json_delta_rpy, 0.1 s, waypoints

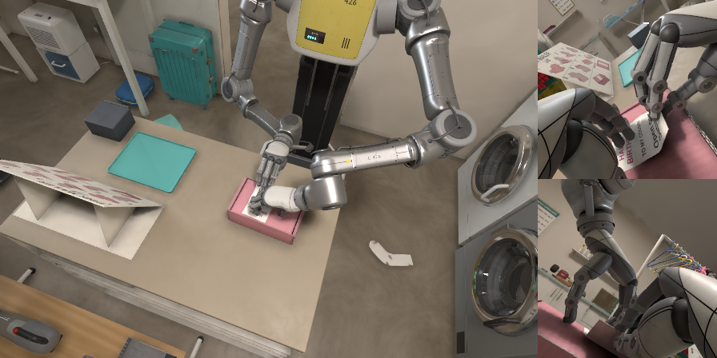R 603 -34 104, 81 -6 -59, 59 -6 81, 0, tips 17 44 134, 25 56 136, 7 57 135, -11 55 130. L 665 -2 90, 1 -16 -99, -7 98 -16, 48, tips 13 -19 134, 25 -83 135, 6 -83 135, -11 -84 131. Base. Camera 1080 91 896, -53 -14 -84, -32 94 5

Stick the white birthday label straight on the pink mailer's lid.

{"right": {"position": {"x": 0.9, "y": -0.6, "z": 0.2}, "thumb": {"thumb_x": -4.9, "thumb_y": 11.3, "thumb_z": -4.2}, "index": {"index_x": -1.3, "index_y": -6.2, "index_z": -2.3}, "middle": {"middle_x": -0.6, "middle_y": -4.3, "middle_z": -2.2}, "ring": {"ring_x": 0.0, "ring_y": -1.4, "ring_z": -0.1}}, "left": {"position": {"x": 4.9, "y": -0.3, "z": -8.7}, "rotation": {"roll": 3.9, "pitch": 0.7, "yaw": 9.9}, "grip": 0.48, "thumb": {"thumb_x": 0.1, "thumb_y": 0.7, "thumb_z": -0.1}, "index": {"index_x": -0.8, "index_y": 0.1, "index_z": 0.0}, "middle": {"middle_x": 0.0, "middle_y": 0.4, "middle_z": 0.0}, "ring": {"ring_x": 0.0, "ring_y": -0.5, "ring_z": 0.0}}, "base": {"forward": -0.1, "left": 0.6, "turn_left": 0.0}}
